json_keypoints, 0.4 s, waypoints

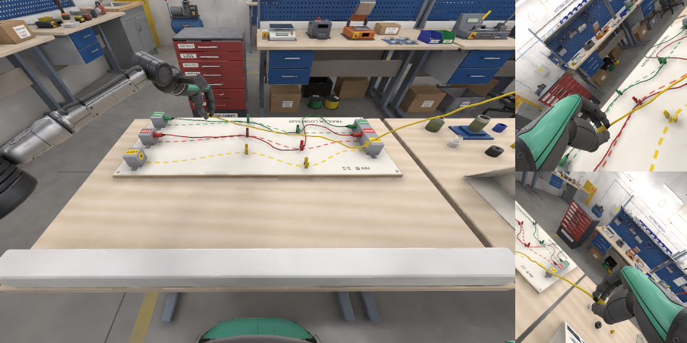R 434 -617 423, 19 1 -98, 95 24 19, 8, tips 16 33 125, 23 54 125, 6 56 125, -10 42 56, -22 42 51. L 682 163 148, 16 -6 -99, -92 36 -17, 8, tips 15 -34 125, 24 -56 125, 6 -59 126, -10 -43 56, -22 -42 51. Base. Head 0 42. Camera 115 0 471, 69 0 -73, 0 -100 0
{"right": {"points": [410.3, -617.7, 541.0, 420.4, -620.2, 420.7, 446.7, -613.7, 425.9], "thumb": [15.7, 32.6, 124.9], "index": [23.0, 54.1, 124.8], "middle": [5.6, 56.3, 125.5], "ring": [-10.1, 42.4, 56.0], "little": [-22.0, 42.1, 50.9]}, "left": {"points": [663.3, 170.8, 266.0, 669.5, 168.1, 145.4, 695.0, 158.1, 150.2], "thumb": [14.9, -34.5, 124.6], "index": [23.9, -55.7, 125.4], "middle": [5.6, -58.8, 125.5], "ring": [-10.1, -42.6, 55.9], "little": [-22.0, -42.3, 50.7]}, "base": [0.0, 0.0, 0.000], "head": [0.001, 0.739]}

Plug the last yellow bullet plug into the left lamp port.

{"right": {"points": [425.8, -612.5, 486.8, 439.6, -613.9, 367.2, 458.6, -608.9, 371.0], "thumb": [17.5, 58.3, 115.2], "index": [21.4, 44.6, 120.7], "middle": [5.4, 44.4, 119.4], "ring": [-10.6, 41.9, 56.6], "little": [-21.5, 41.7, 51.1]}, "left": {"points": [661.0, 173.1, 213.0, 670.8, 168.8, 93.0, 689.0, 161.4, 96.5], "thumb": [17.8, -59.1, 114.8], "index": [21.3, -43.9, 120.5], "middle": [5.1, -47.2, 120.4], "ring": [-10.3, -42.8, 55.8], "little": [-21.5, -41.9, 51.0]}, "base": [0.0, 0.1, 0.000]}
